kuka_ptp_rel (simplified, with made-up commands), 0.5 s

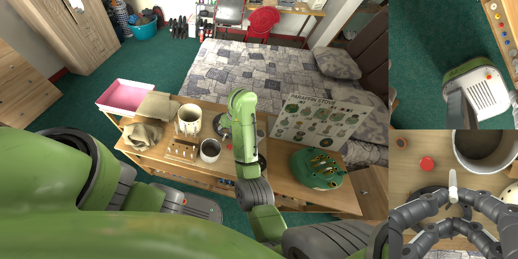R joints -21 -14 71 68 106 162 31, 481 -48 215, 14 3 -99, -12 99 1, 5, tips 18 -10 146, 18 11 146, -18 5 146, -18 -6 145. L joints 90 -35 67 71 47 -130 107, 83 528 59, 0 0 -100, 87 -50 0, 126, tips 18 74 147, 18 -74 147, -18 -74 147, -18 74 147. Torso joints 751. Base. Camera 98 20 783, 51 14 -85, 26 -97 0

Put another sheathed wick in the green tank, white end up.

R: PTP_REL {A1 19.64, A2 0.18, A3 -0.05, A4 -0.19, A5 0.47, A6 0.02, A7 -3.16}
R: GRIP(0.0)
